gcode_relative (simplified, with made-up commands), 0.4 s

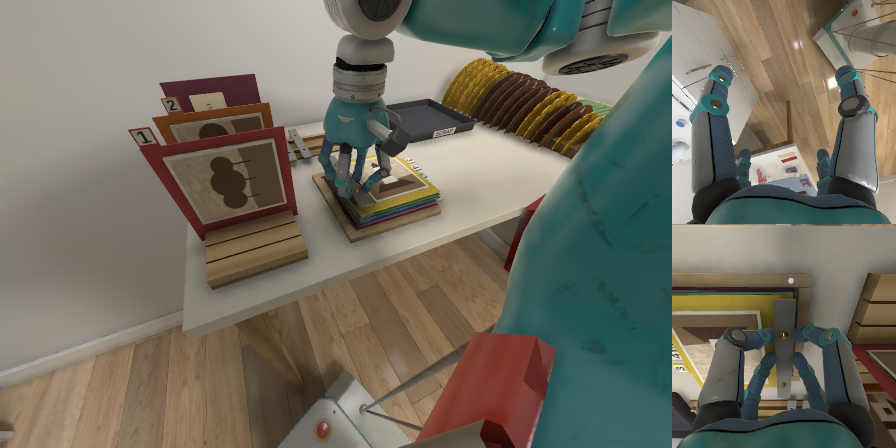R 323 -283 36, 0 0 -100, 92 39 0, 29, tips 0 -21 122, 22 0 122, 0 22 122, -21 0 123. L 344 467 347, 0 1 -100, 0 -100 -1, 126, tips 0 73 123, 73 0 123, 0 -73 123, -73 0 123. Base. Head -45 46. Camera 133 -57 247, 49 -49 -72, -71 -71 0

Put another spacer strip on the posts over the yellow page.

T1 G91 G1 X0.8 Y-1.6 Z-1.8 A0.0 B0.0 C0.0 S14.1
